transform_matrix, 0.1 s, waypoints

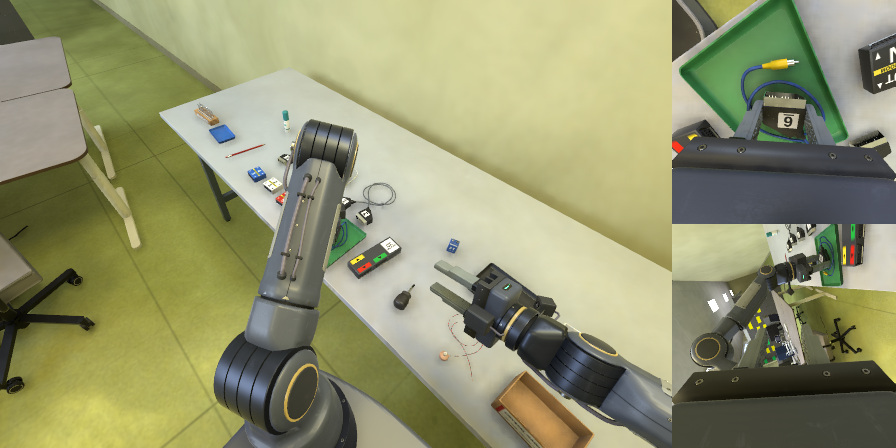R 377 103 1097, 16 95 -25, -22 -21 -95, 42. L 486 474 826, 0 0 -100, 64 77 0, 50. Camera 32 52 1587, 49 43 -76, 66 -75 0
right matrix: 0.961 -0.224 0.164 0.377 -0.211 -0.209 0.955 0.103 -0.180 -0.952 -0.248 1.097; gripper: 0.042
left matrix: -0.767 0.641 -0.003 0.486 0.641 0.767 -0.001 0.474 0.001 -0.002 -1.000 0.826; gripper: 0.050

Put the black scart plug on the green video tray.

left matrix: -0.769 0.639 -0.001 0.486 0.639 0.769 0.001 0.474 0.002 0.000 -1.000 0.824; gripper: 0.058
